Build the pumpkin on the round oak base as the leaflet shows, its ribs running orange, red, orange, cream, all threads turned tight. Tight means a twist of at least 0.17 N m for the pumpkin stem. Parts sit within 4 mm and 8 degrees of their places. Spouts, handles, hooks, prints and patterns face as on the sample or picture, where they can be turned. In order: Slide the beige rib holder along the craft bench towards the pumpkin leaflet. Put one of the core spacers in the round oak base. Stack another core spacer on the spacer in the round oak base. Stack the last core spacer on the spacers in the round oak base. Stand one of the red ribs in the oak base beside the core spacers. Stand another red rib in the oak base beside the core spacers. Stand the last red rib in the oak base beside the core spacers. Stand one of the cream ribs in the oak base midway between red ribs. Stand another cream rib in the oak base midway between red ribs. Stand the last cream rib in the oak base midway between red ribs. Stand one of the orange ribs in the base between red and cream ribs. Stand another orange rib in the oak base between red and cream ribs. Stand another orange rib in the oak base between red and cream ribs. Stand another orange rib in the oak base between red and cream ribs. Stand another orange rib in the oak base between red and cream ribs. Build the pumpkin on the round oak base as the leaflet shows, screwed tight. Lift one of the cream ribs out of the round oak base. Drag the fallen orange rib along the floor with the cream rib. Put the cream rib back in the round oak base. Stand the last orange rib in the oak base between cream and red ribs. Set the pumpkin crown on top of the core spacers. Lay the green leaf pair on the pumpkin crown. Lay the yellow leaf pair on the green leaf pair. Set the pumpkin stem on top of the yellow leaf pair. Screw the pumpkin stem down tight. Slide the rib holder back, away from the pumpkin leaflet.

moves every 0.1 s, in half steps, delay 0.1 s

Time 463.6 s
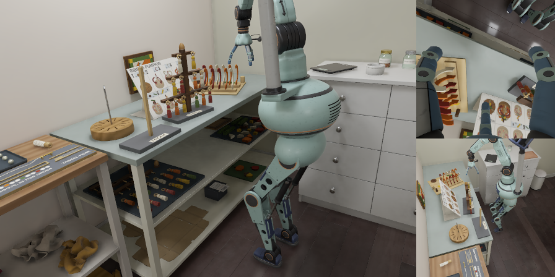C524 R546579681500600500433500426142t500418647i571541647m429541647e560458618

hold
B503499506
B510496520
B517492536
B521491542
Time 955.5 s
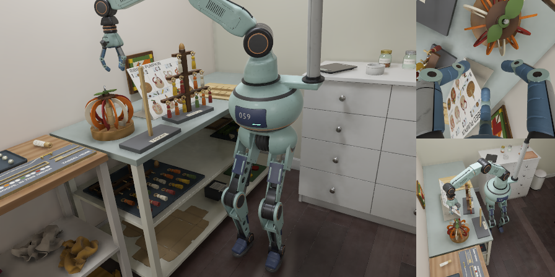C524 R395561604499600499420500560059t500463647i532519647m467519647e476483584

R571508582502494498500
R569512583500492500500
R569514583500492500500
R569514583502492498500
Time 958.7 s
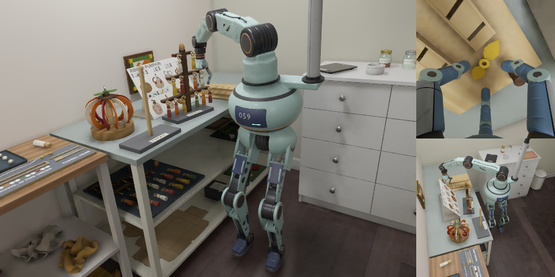C524 R484617736500600500404500528059t500463647i532519647m467519647e512523660

hold
hold
hold
R498518498
R496536499
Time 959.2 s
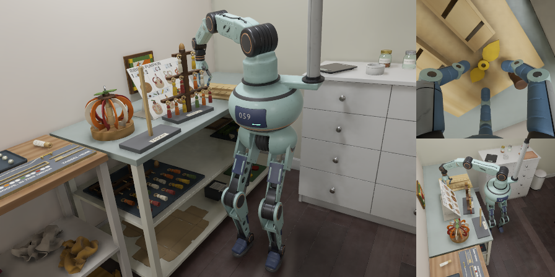C524 R483619736500600500404500528059t500463647i532519647m467519647e512525660

R496542499
R498536500
R500520500
hold
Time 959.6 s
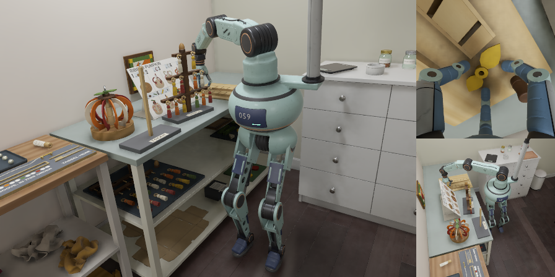C524 R483626736500600500404500528059t500463647i532519647m467519647e511531661

hold
Rt500506500i495497500m505497500
hold
Rt500506500i495497500
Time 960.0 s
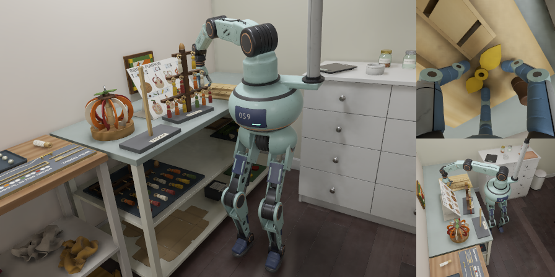C524 R483627736500600500404500528054t500466647i530517647m469518647e511531661

Rt500506500i495497500m505497500
Rt500506500i495497500m505497500
Rt500506500i495497500m505497500
Ri495497500m505497500
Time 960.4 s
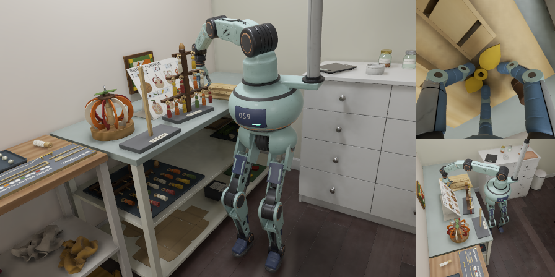C524 R483627736500600500404500528041t500473647i524514647m474515647e511531661

R500502500t500501500i495497500m505497500
Rt500500499i495497499m505497499
Ri495496499m505496499
Ri495496499m505496499
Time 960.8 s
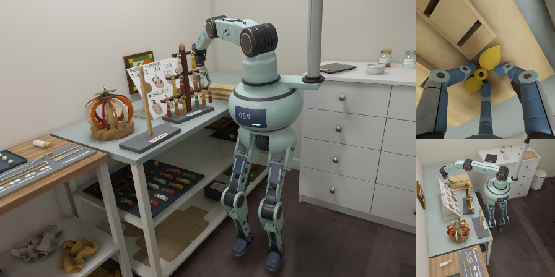C524 R483627736500600500404500528034t500473647i520512647m479513647e511531661

Rm504497500
Ri496497500m504497500
Ri496497500m504497500
Ri496497500m505496500
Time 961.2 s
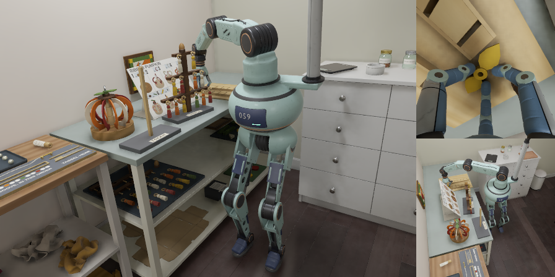C524 R483627736500600500404500528029t500472647i516510647m482511647e511531661

Ri495496500m505496500
Ri495496500m505496500
Ri495496499m506496499
Ri495496499m506496499
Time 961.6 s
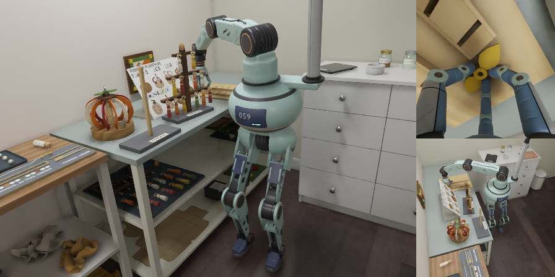C524 R483627736500600500404500528022t500472647i511507647m487509647e511531661

Ri495496500
Ri500499500m504497500
Rt500506498i495496496m505496496
Rt500511496i489493492m511493492
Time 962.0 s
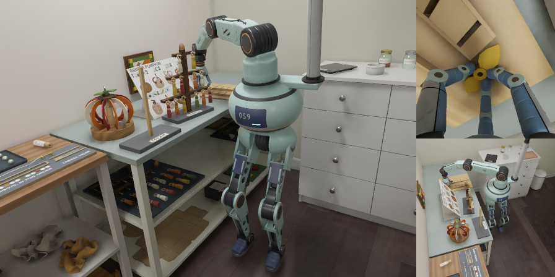C524 R483627736500600500404500528016t500472647i508505647m491506647e511531661

Rt500515494i484490488m515491489
Ri485491490m513491491
Rt500513496i489493493m510493494
Rt500510497i492494496m507494496
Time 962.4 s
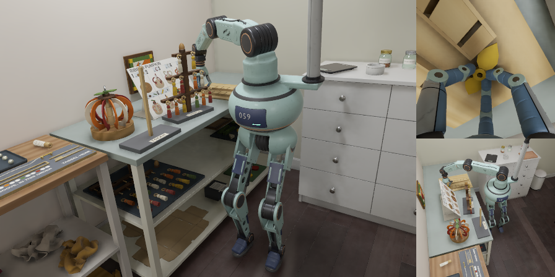C524 R483627736500600500404500528012t500473646i506504645m494505645e511531661

Ri492494495
Rm507493495
hold
R500500500
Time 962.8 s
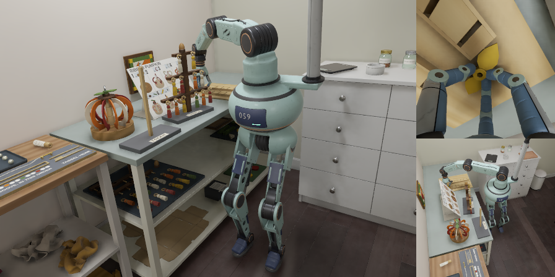C524 R483627736500600500404500528013t500473647i506504646m493505646e511531661

R500494500
R500486500
R500478500
R500472500
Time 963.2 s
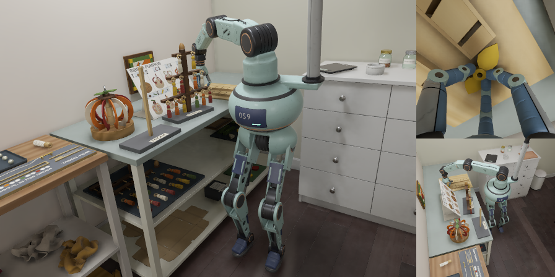C524 R483625736500600500404500528013t500473647i506504646m493505646e511529661

R500474500
R500482500t500511496i493493495m507492495
R500488500
hold
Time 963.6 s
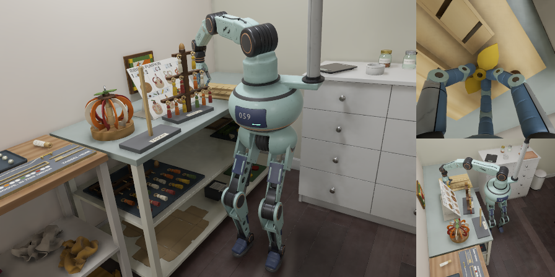C524 R483621736500600500404500528013t500473647i506504646m493505646e511526660

R500500500
hold
R500498500
R500482498
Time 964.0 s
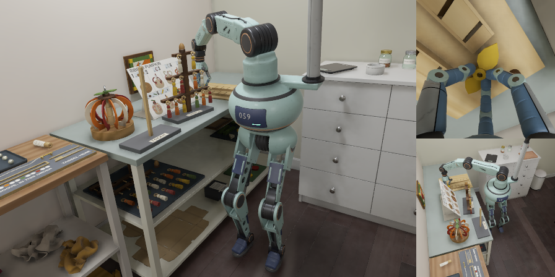C524 R483620736500600500404500528013t500473647i506504646m493505646e511525660

R501464494
R503440481500498500500
R503424465500496500500
R500414445500494498500t500512495i492492494m507491494
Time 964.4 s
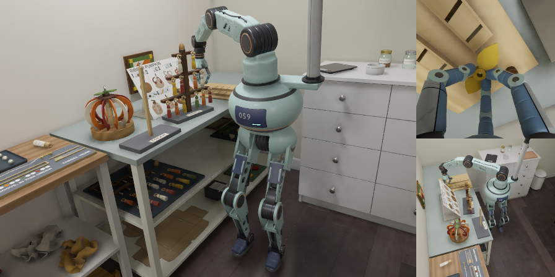C524 R483613734500600500404499528013t500473647i506504646m493505646e512518658

R491414432498492498500
R481420422498488498500t500513495i491491494m509490494
R472430420498486498500t500515494i489491492m510490493
R461440416498486498500i488491492m511490492
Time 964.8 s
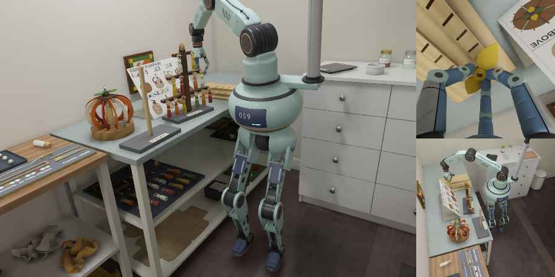C524 R481593718500600501402500520013t500473647i506504646m493504646e510490644

R453446415498484500500t500516494
R447452414498482498500i489491492m510489492
R445456413498482498500
R441460414500482498500t500513495i492492494m508491494
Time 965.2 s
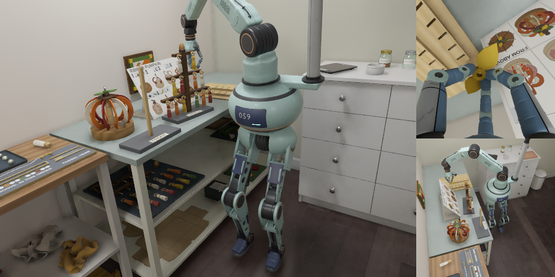C524 R472583702501600500400501510012t500473647i506504645m493504645e507480634

R439464416500482498500t500515494i490491493m509490493
R437466416498482498500t500514495i492492494m507491494
R435468417498482500500t500513495i493493495m506492495
R435470417498482500500t500512496i494494496m505492496
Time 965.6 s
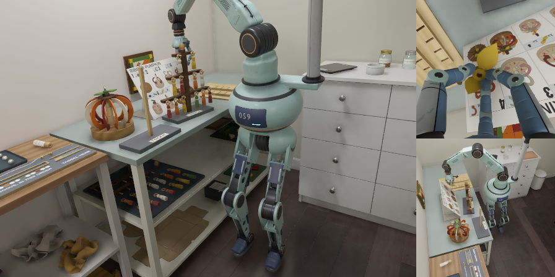C524 R457574681502600500400502495013t500473647i506503646m493504646e502472617

R435472415498482500500t500513495
R433472417500482500500i493493495m506491495
R433472417500482498500i494493495m506492495
R433472415500480498500
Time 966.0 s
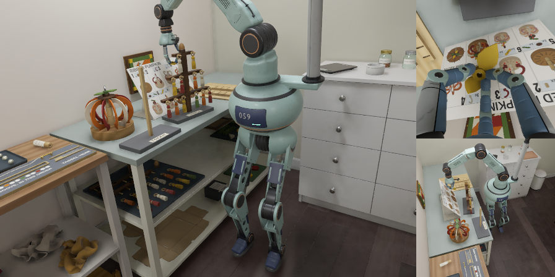C524 R443568663502600501402502481013t500473647i506504646m492504646e498469607

R431474416500480500500m506491495
R433474417498480500500i494493496m505492496
R433476417498482500500i494493495m506491495
R433478417500482500500
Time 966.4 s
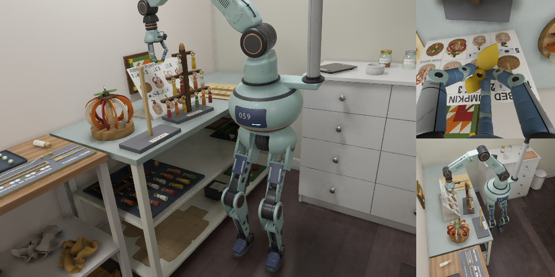C524 R428562644503600501406503467013t500473647i507504646m492504646e493469598

R433478417500482500500i494493496m505492496
R433478415500480500500
R433480415500480500500m506491495
R430482414500482500500
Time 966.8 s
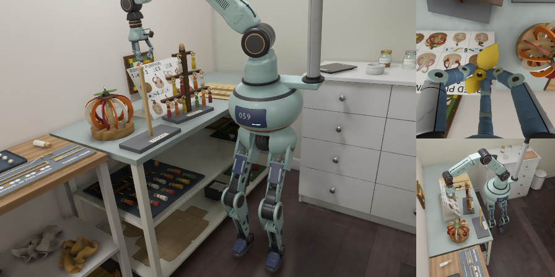C524 R415558628503600502411504455013t500473647i507504646m492504646e489471592

R433484415498482500500i493493495
R432488413498482500500i494493496m505492496
R432494413500482500500t500514494i493492494m507491494
R430500414500484500500i493493495m506491495
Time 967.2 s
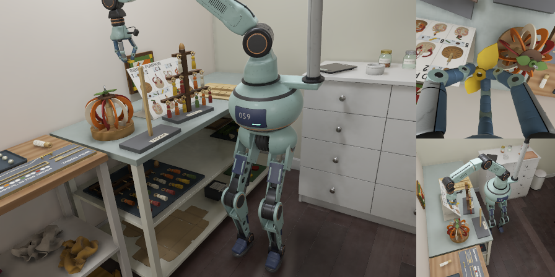C524 R399554607503600503419504442013t500473647i507504646m492504646e478481584

R432508413500486502500
R435522417500488502500i492492494m508490494
R440534420500488502500t500516494i490491493m510489493
R454548440498492500500i490490493m510489492
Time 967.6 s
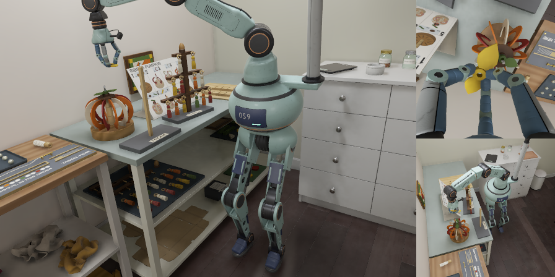C524 R386555591503600504424505435013t500473646i506504646m492504646e470492579

R470554461498496500500t500513495i492492494m507490494
R486550480t500515494i491491493m509489493
R495538495t500512496i495494496m505492496
R500518500
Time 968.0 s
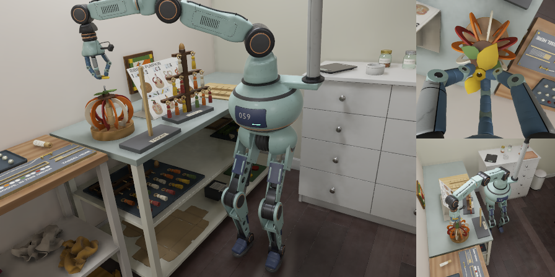C524 R379566581503600504427505432013t500473646i506503646m493504646e463505575

R500506502t500513495
hold
hold
hold
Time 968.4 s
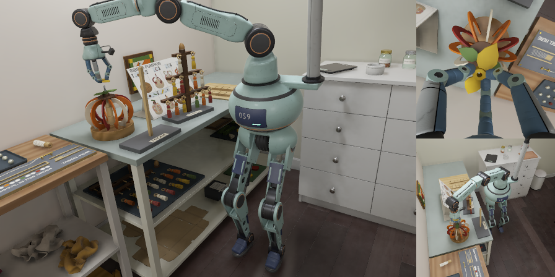C524 R379569581503600503427504432013t500473646i507504646m492504646e463505575

R500504500500500502500
R500508500
R500508502500498502500
R500510502500498502500
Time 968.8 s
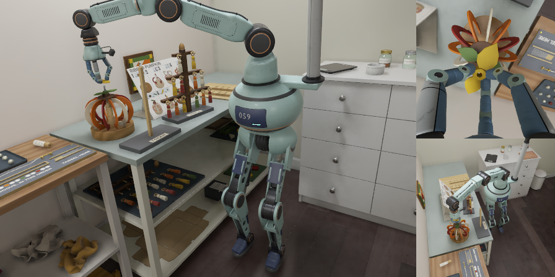C524 R379570581502600504427504432013t500473646i507504646m492504646e464504575

R500510502
R502510500500500502500
R500510500
R500510500
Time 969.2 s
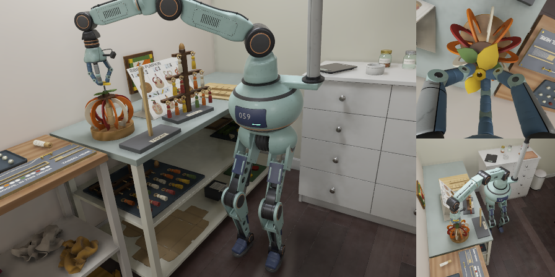C524 R379572581500600504428503431013t500473646i507504646m492504646e465502575

R500510500
R500510500
R500510500
R500510500i495493496
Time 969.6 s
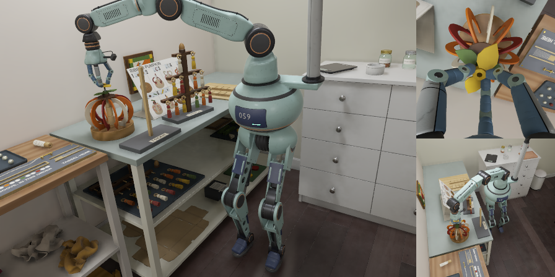C524 R379574582500600504428503431013t500473646i507504646m492504646e464502575

R500510500
R500510500
R500512500
R500512500
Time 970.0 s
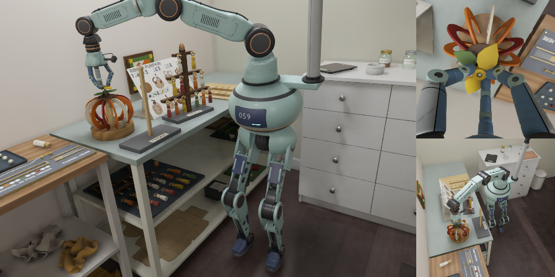C524 R379577582500600504428503431013t500473646i507504646m492504646e464503574

R500500500t500514495m506491495
Rm505492496
hold
hold
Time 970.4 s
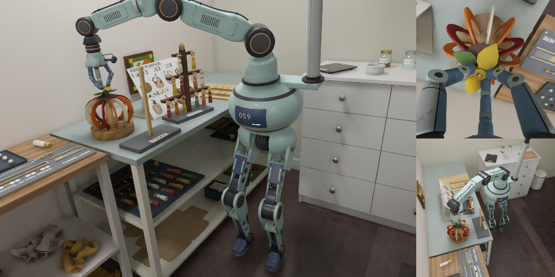C524 R379577581500600504428503431013t500473646i507504646m492505646e464503574

hold
hold
R500502500
R500510500
R500518500
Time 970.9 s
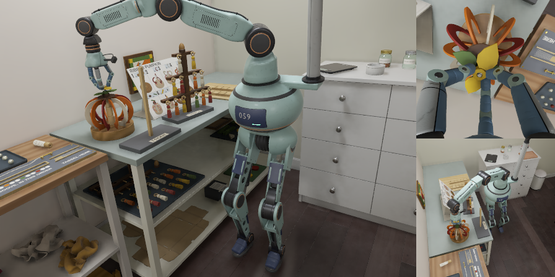C524 R379577582500600504427503431013t500473646i507504646m492505646e464503574

R500514500
hold
hold
Rt500507498i498497499m503495498
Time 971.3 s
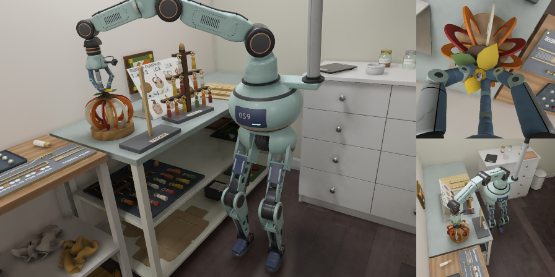C524 R379579582500600504428503431013t500473646i507504646m492505646e464503574

Rt500499500i500499500m501500500
Rt500498500i502501500m498501500
Rt500496500i504502500m496502500
Rt500491500i515509500m485508500
